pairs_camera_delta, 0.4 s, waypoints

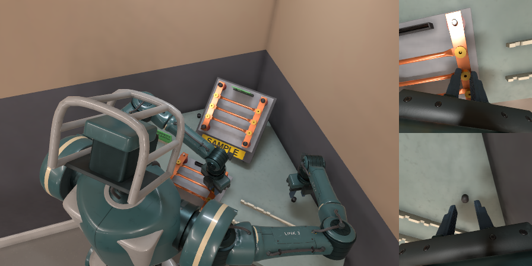R 374 232 1254, -1 61 79, 99 -10 10, 36. L 57 215 1254, 0 62 79, 62 62 -48, 19. Base. Camera 1178, 2 -62 -78

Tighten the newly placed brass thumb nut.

R: position x=-1 y=+0 z=+0 | L: position x=+0 y=+0 z=+0 rotation rx=-0.6 ry=+31.8 rz=+40.2 grip=-19 | base forward=+0 left=+0 turn_left=+0.0
